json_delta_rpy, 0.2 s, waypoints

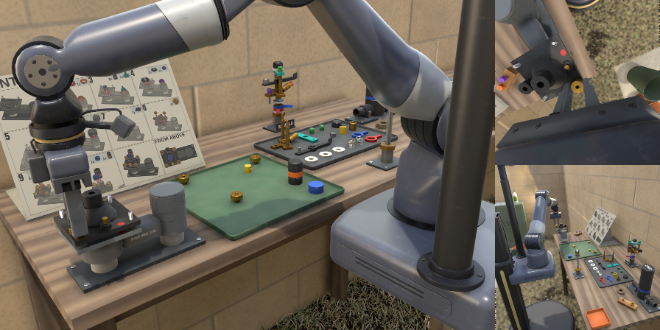R 290 553 120, 1 0 -100, -98 18 -1, 23. Base. Camera -346 723 443, 74 -56 -37, -62 -79 -4

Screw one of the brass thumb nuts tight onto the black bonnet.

{"arm": {"position": {"x": -0.2, "y": -0.2, "z": 0.1}, "rotation": {"roll": 0.4, "pitch": -0.1, "yaw": 0.0}, "grip": 0.35}, "base": {"forward": -0.1, "left": 0.1, "turn_left": 0.0}}
